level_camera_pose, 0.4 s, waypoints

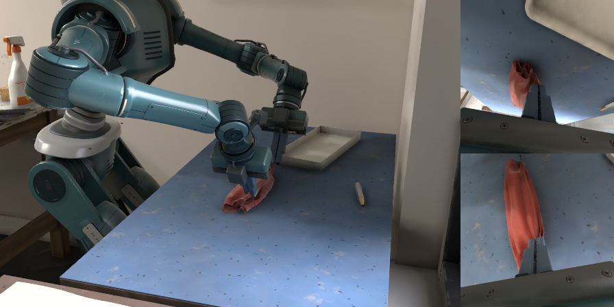R 45 429 1055, 20 82 54, 94 0 -35, 2. L 113 429 1239, -20 81 -55, 94 1 -33, 2. Base. Camera 475, 0 32 95, 100 -1 0
R511607514520582554594500465002 L528607560480581445594501467002 B500500500

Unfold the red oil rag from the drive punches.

R506601516520582554594500465000 L523600562480581445594501467000
